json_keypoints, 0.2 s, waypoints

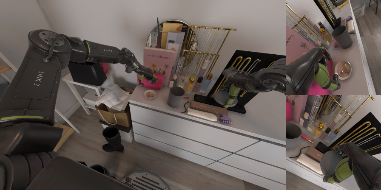R 518 -214 174, 0 0 -100, 100 1 0, 82, tips 16 -1 125, 20 96 126, 3 97 125, -13 91 122, -27 91 109. L 581 163 91, -2 -12 -99, -42 90 -10, 29, tips 16 -16 107, 16 -77 108, 6 -44 74, -10 -40 66, -21 -39 60. Camera 99 26 518, 66 23 -72, 33 -94 0
{"right": {"points": [517.7, -213.9, 293.9, 466.7, -214.2, 173.9, 568.6, -213.5, 173.9], "thumb": [15.8, -0.6, 124.7], "index": [20.5, 95.7, 125.6], "middle": [3.4, 96.8, 125.4], "ring": [-13.0, 91.0, 121.5], "little": [-27.0, 90.9, 108.6]}, "left": {"points": [582.8, 176.8, 209.8, 570.6, 184.7, 88.2, 591.2, 140.4, 93.1], "thumb": [16.1, -16.4, 107.2], "index": [16.0, -77.4, 107.8], "middle": [6.1, -43.6, 74.0], "ring": [-9.9, -40.2, 66.2], "little": [-21.3, -38.9, 59.7]}}

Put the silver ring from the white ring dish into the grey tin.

{"right": {"points": [517.6, -213.8, 294.0, 474.1, -214.1, 174.0, 561.1, -213.5, 174.0], "thumb": [16.1, 46.4, 118.8], "index": [19.9, 69.0, 125.5], "middle": [4.0, 80.5, 124.9], "ring": [-12.1, 84.0, 121.5], "little": [-27.1, 92.6, 108.5]}, "left": {"points": [585.4, 164.8, 197.5, 579.3, 186.6, 77.1, 594.6, 139.7, 78.0], "thumb": [16.1, -16.2, 107.3], "index": [16.0, -77.4, 107.7], "middle": [6.1, -43.6, 74.1], "little": [-21.0, -39.0, 59.8]}}
